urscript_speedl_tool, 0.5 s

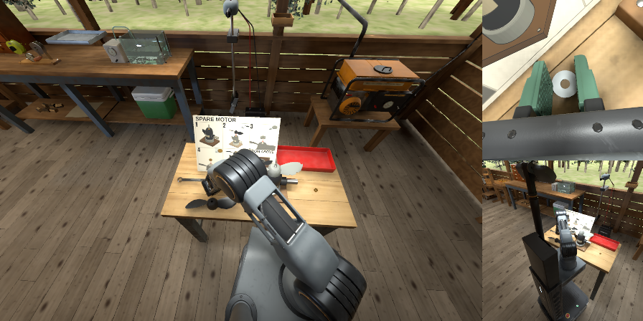R -36 729 436, 46 64 61, 79 1 -62, 27. Base. Head 17 53. Camera 752, 0 80 60, 100 0 0

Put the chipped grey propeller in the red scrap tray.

speedl(in_tool([0.001, 0.000, 0.000, 0.00, -0.01, 0.00]), a=5)
rq_move(136)
set_base([0.000, 0.000, 0.000])
set_head([0.00, 0.00])
